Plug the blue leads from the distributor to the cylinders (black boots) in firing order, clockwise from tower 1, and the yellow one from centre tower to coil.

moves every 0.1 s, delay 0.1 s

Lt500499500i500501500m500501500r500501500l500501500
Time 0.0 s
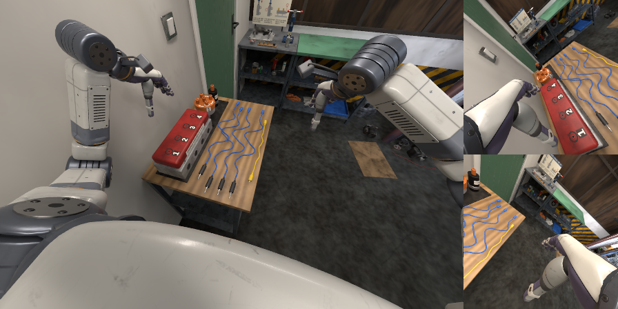C555 R563582350500600500529500596096t515488623i521606624m504606625r487607622l472604602e616564277 L437579362500600500472500404096t515512623i521394624m504394625r487393622l472396602e396597305 E517554

L500497500t500489501i500512501m500512500r500512500l500509505
L500494500t500488501i500514501r500512500l500508504e495492502
L500494500t500486501i500513500m500512500r500512500e493491501
L500497500t500487500i500512500m500512500r500512500l501511503
Lt500488500i500512500m500512500r500512500l500513502
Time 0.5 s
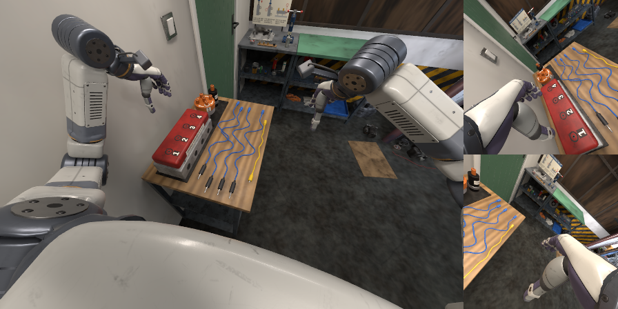C555 R563582350500600500529500596096t515488623i521606624m504606625r487607622l472604602e616564277 L437577362500600500472500404070t515495625i521412625m504410625r488409622l473409608e394595306 E517554

Lt500488500i500512500m500512500r500512500l500512501
Lt500489500i500511500m500512500r500512500l500508499
Lt500490500i500505500m500510500r500510500l500506499
Lt500498500i500504500m500505500r500505500l500503500 B500499495
Lt500498500m500503500r500503500l500503500 B500495485
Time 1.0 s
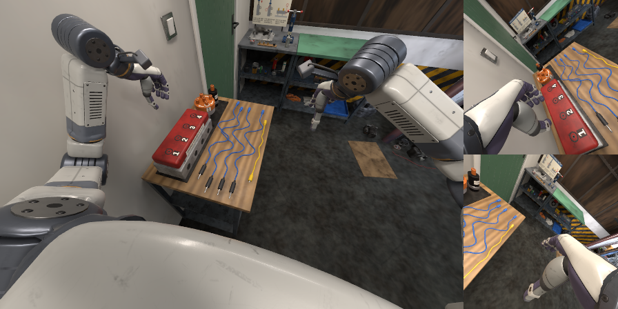C555 R563582350500600500529500596096t515488623i521606624m504606625r487607622l472604602e616564277 L437577362500600500472500404039t515480625i521426625m504427625r488426622l473424609e395595305 E517554

Lt500497500i500503500 B500490470
Lt500499500i500501500l500501500 B500485457
Lt500499500 B501481444
B502478435
B503476428
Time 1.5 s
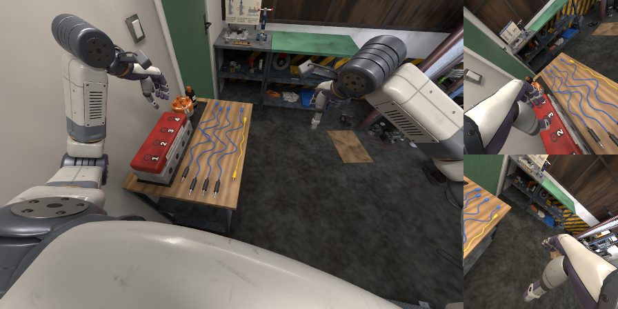C555 R563582350500600500529500596096t515488623i521606624m504606625r487607622l472604602e616564277 L437577362500600500472500404036t515479625i521428625m504428625r488428622l473425609e394594305 E517554

B504475425
B505475424
B507476425
B508478429
B508481437
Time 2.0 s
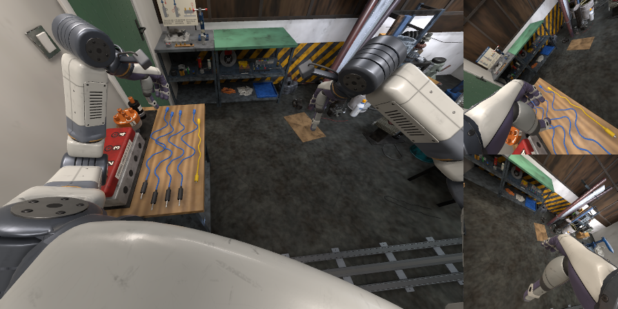C555 R563582350500600500529500596096t515488623i521606624m504606625r487607622l472604602e616564277 L437577362500600500472500404036t515479625i521428625m504428625r488428622l473425609e394594306 E517554

B507485448
B506488460
B504492473
B502497487
hold
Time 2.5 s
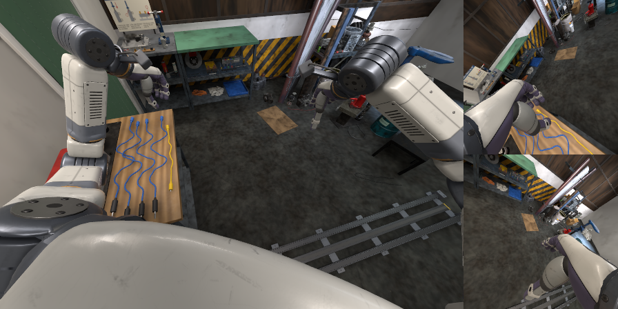C555 R563582350499600500529500596096t515488623i521606624m504606625r487607622l472604602e615564277 L437577362500600500472500404036t515479625i521428625m504428625r488428622l473425609e394594306 E517554

hold
hold
hold
hold
hold
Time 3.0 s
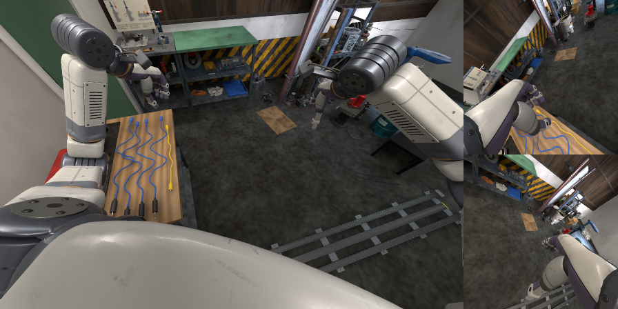C555 R563582350500600500529500596096t515488623i521606624m504606625r487607622l472604602e616564277 L437577362500600500472500404036t515479625i521428625m504428625r488428622l473425609e394595306 E517554

hold
hold
hold
hold
E505499
